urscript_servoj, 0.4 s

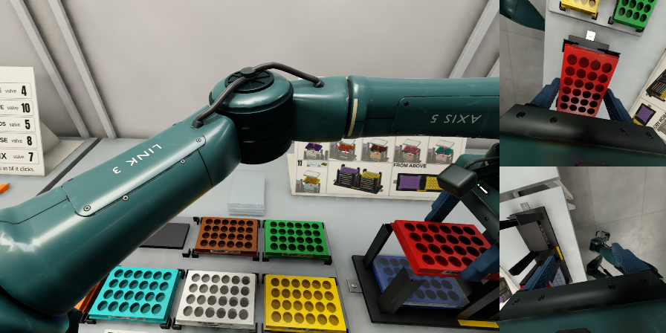R joints 105 91 -82 130 -74 108 -66, 287 -364 172, 0 1 -100, -95 -31 0, 104. L joints 99 -19 -86 61 -83 97 8, 397 -177 143, -1 3 -100, 96 30 -1, 80. Torso joints 360. Base. Head 21 39. Camera 110 30 441, 73 27 -62, 35 -94 0
servoj([1.8391, 1.5914, -1.4292, 2.2732, -1.2933, 1.8793, -1.1589]) # right
rq_move(14) # right
servoj([1.7264, -0.3303, -1.5007, 1.0722, -1.4409, 1.6866, 0.1427]) # left
rq_move(70) # left
set_torso([0.360])
set_base([0.000, 0.000, 0.0000])
set_head([0.3589, 0.6731])

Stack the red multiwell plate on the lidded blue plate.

servoj([1.6597, -0.3243, -1.5549, 1.0950, -1.4762, 1.6287, 0.1504]) # left
rq_move(93) # left
